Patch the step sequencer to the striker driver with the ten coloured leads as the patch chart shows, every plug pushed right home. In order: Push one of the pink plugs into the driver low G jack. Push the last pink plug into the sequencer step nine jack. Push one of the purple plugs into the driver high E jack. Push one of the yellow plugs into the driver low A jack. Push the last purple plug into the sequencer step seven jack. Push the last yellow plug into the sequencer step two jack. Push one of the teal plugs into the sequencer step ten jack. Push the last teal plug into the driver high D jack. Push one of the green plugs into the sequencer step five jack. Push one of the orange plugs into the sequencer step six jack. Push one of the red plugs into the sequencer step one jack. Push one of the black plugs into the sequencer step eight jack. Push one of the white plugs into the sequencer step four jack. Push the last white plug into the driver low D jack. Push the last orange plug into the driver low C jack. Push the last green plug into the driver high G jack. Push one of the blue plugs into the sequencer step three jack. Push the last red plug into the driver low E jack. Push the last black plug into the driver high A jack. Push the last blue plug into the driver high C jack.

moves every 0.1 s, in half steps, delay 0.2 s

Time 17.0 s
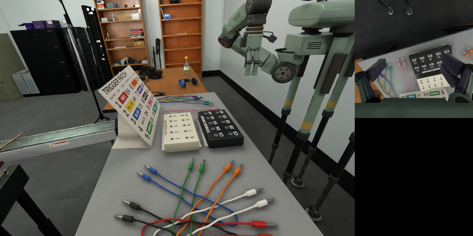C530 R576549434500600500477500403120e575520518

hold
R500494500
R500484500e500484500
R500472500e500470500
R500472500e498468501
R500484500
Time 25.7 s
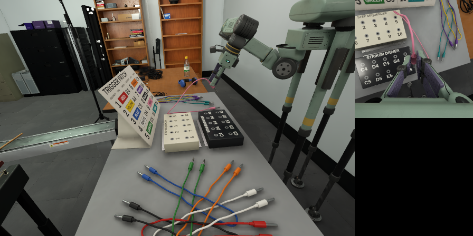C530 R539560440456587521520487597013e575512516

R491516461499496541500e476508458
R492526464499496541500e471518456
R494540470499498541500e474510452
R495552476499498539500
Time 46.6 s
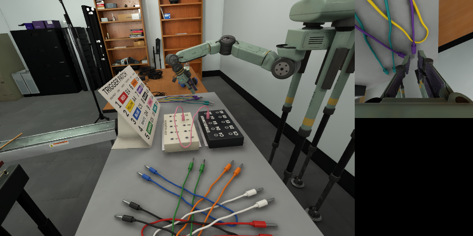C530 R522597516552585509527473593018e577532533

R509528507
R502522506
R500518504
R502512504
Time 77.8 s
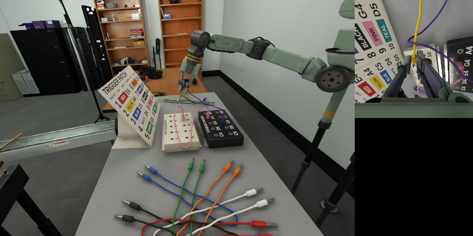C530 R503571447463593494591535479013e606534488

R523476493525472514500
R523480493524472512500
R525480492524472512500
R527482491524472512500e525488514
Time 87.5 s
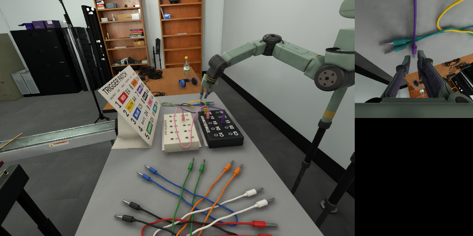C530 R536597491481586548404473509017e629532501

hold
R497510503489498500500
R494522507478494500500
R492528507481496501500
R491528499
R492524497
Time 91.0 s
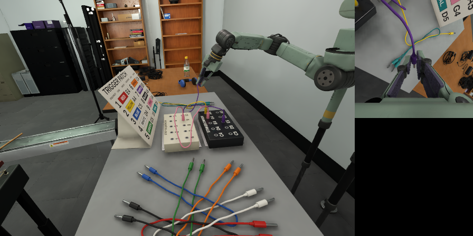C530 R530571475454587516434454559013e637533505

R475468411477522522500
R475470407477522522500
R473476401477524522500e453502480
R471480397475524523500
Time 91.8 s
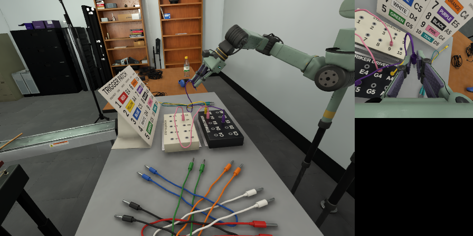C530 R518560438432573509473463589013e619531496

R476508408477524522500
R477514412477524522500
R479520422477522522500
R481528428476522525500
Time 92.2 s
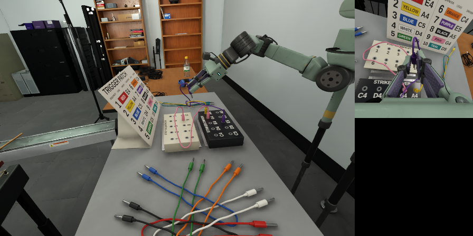C530 R513560420424564511492474596013e609532489

R484536440477524524500
R486544445479522522500
R490556459483518516500
R493562473489510511500
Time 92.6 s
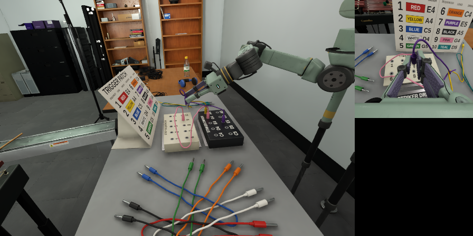C530 R509566405416553514511490599013e597537479

R497554486495504504500
R500538494
R500520500500500500500
R500508500
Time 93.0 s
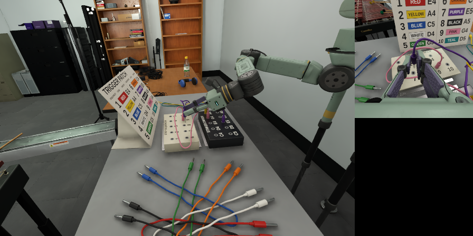C530 R507578399414547518520500598013e590547473

hold
R500500500
hold
hold
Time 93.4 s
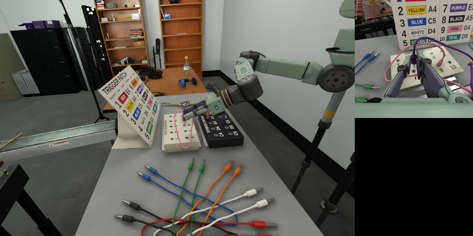C530 R507580399414547518520500598013e590547473

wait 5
R500512500496502502500
R502524499495504504500
R502532499495502504500
R501530497
R500528500
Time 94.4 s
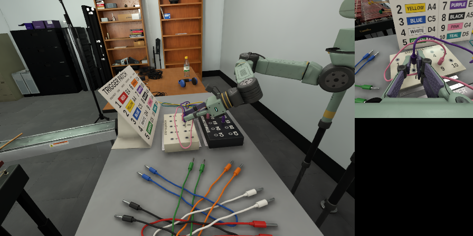C530 R507584399413546518521503598013e590550473

R500526500501500497500
R498520501498500486500
R498514501496500474500
R500508500493500466500
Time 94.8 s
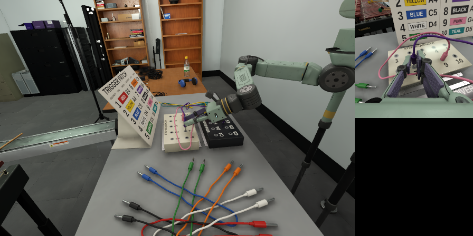C530 R507589399414549518522503598013e589553473

R502508499493500462500e498484494
R500508500492500460500
R500506500494500464500
R500512500495500476500
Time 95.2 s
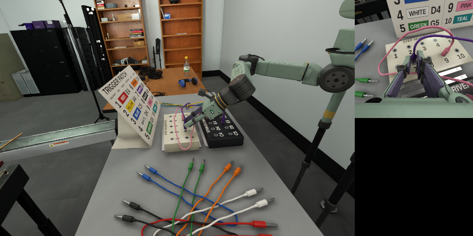C530 R507590399427566515522502597013e589551472

R500522500498500490500
R500530500
R500534500
R498532501
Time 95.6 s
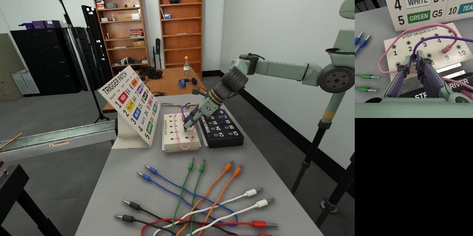C530 R507590399435575513523502597013e588550471

R500524500
hold
R500522500
hold
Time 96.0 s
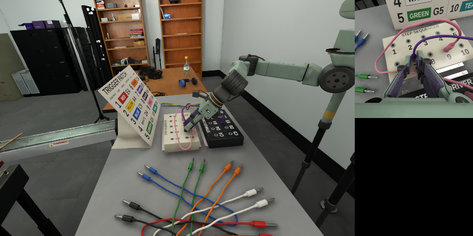C530 R507592399435575513523502597013e588552471

hold
R500512500
R500502500499500498510
R500500500500500500508
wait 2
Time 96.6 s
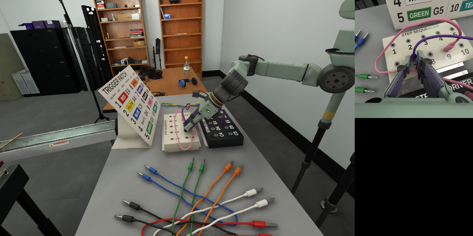C530 R507593399435575513523502597018e588551471

R503496501
R510488498
R523474497
R535458495
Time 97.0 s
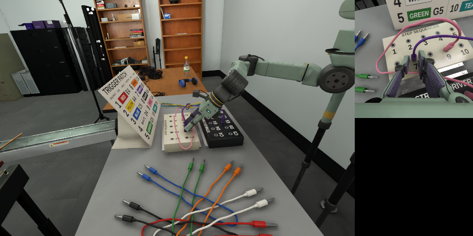C530 R507592399435575513523502597021e588551471

R543450494
R540444492
R533442497
R528424510500496489500
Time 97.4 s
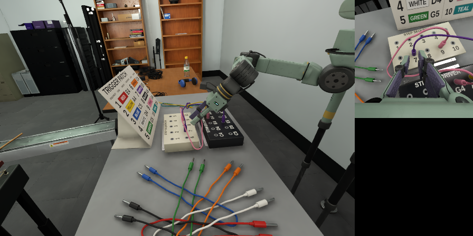C530 R516582397435575513523503597021e590546472

R526406528502492478525
R521408552504484462500
R517426575506478450500
R517448596507478448500e530450520
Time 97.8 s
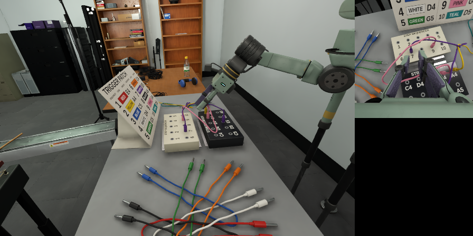C530 R521565402445583511517499599024e593537474

R518468609508480451500e533454523
R519484617511484457500e536458524
R519502615510486461490e532470521
R519512615512488465472
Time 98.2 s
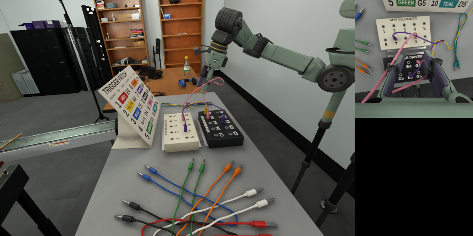C530 R525557420472596509502492600046e598530478

R520520613511490468500e525484518
R521530615511490468500e525484518
R520536613513492469500e519492514
R519546611514492471500e512502513
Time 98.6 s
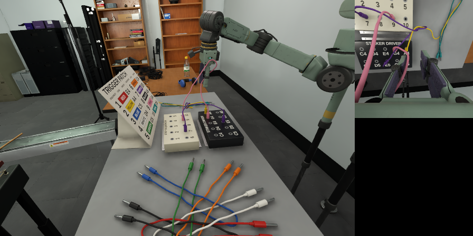C530 R530560444495599513491486599028e604526482

R517552605516492470500e509498505
R518560603518492469500e501502502
R517566596518490469500e490512497
R515578585520490468500e483512490
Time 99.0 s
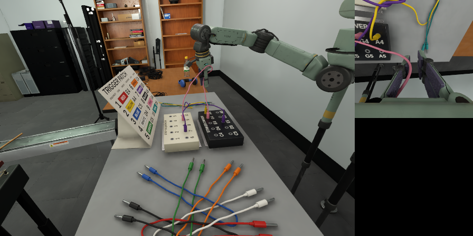C530 R534570466516596523481481596018e607525485

R510586573520492468500e474520483
R506582547515494479500e475522486
R505574528509496490500e484514492
R504558516505498496500e492508497
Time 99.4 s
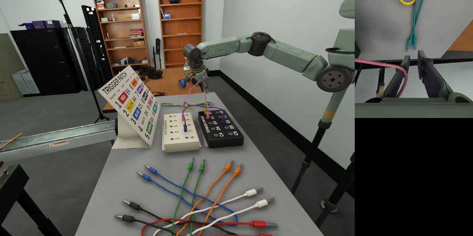C530 R537588483536586536470474592019e603529482

R500536506
R499520503
R499510503
hold
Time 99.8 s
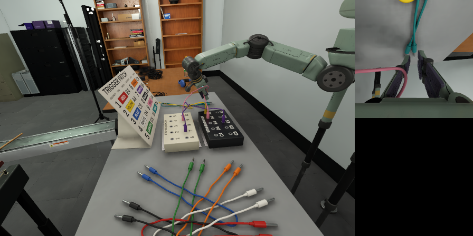C530 R538597484538584538468473591019e601531482

hold
hold
hold
hold
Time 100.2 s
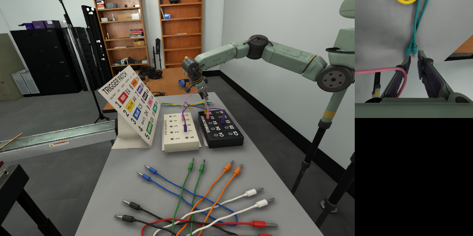C530 R538597484538584538468473591018e601531482

R505498513505512502512
R510496524514524503500
R511498526519530505500
R508502520519530505500
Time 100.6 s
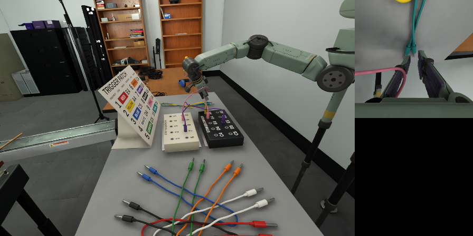C530 R539597486540583539475469592027e601531482

R505506517519530505500
R505510517519532505500
R503516514515526505500
R502518510510518503500
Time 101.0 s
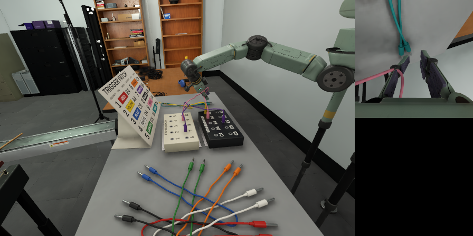C530 R540598489546579541494456590031e599532480

R501516508505510502500
R500512506
R502508504
R502506499e498492494
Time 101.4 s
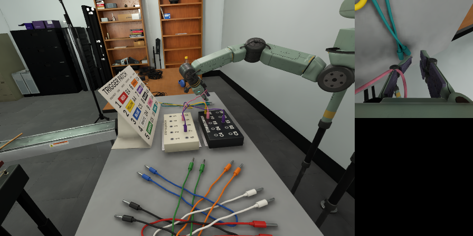C530 R540601489548578541502453588030e598535479

R502510495e496488491
R502512488e496490491
R500512485
R501508480
